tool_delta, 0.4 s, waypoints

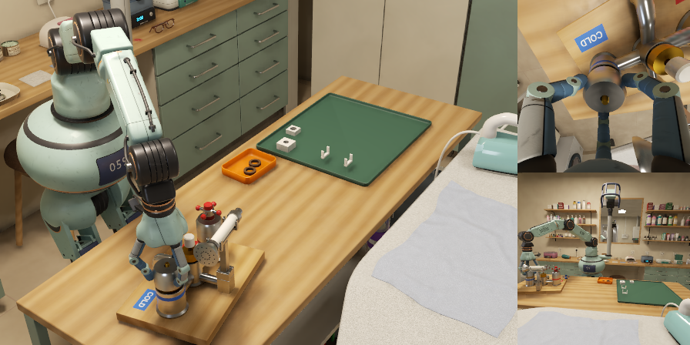R -198 874 1016, 0 100 0, 98 0 21, 52, tips 0 -33 146, 30 18 146, -29 16 146. Base. Camera 996, -1 54 84, 100 2 0

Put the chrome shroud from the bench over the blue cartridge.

R500500506500500500485t500511496i486492496m513493496
